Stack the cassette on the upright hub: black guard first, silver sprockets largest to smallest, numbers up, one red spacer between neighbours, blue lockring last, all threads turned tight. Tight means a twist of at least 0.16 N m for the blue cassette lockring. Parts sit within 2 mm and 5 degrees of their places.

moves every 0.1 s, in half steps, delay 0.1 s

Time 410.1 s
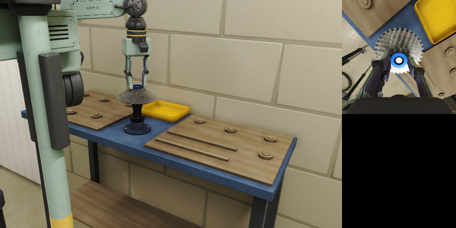C520 R473559493500600500592500540039e383510487

hold
hold
hold
R500500500500526500500
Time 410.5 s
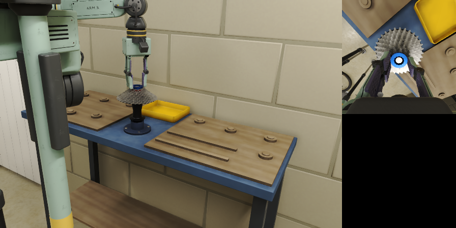C520 R473559493500600500592500540038e383510487

R500500500500570500500
R500500500500600500500e509552529
R500500500500610500500e506532518
R500500500500612500500e503516508
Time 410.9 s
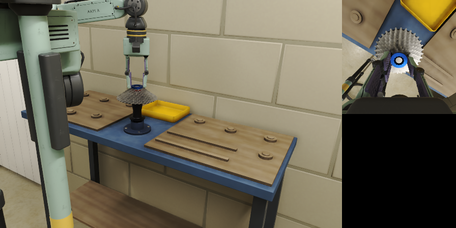C520 R473559493500600500600500498038e385517491

R500500500500614500500e498502500
R500500500500612500500e497488494
R500500500500612500500e500498500
R500500500500614500500e500500500
